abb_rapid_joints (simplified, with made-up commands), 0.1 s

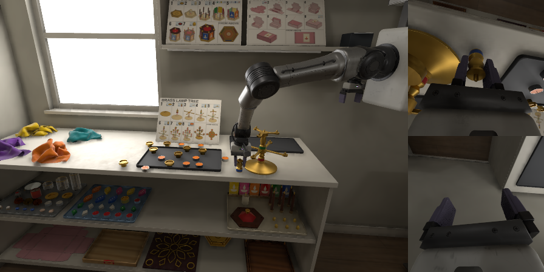R joints 75 40 -82 116 79 -94 75, 453 -149 306, 0 0 -100, 1 100 0, 94. L joints 9 84 -60 93 76 -40 -2, 271 583 46, 0 0 -100, 27 96 0, 31. Torso joints 580. Base. Camera -707 966 570, 92 -19 -35, -19 -98 1
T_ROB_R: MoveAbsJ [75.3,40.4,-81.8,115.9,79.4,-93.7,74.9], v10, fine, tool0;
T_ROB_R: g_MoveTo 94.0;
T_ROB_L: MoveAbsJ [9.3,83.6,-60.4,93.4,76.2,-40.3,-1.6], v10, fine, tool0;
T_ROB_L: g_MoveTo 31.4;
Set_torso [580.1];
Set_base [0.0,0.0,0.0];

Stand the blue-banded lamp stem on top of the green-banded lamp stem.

T_ROB_R: MoveAbsJ [75.3,40.3,-81.8,115.9,79.4,-93.6,74.9], v10, fine, tool0;
T_ROB_L: MoveAbsJ [9.4,85.4,-60.0,95.1,76.9,-40.6,-0.2], v80, fine, tool0;
T_ROB_L: g_MoveTo 23.5;
Set_base [0.0,0.1,0.0];
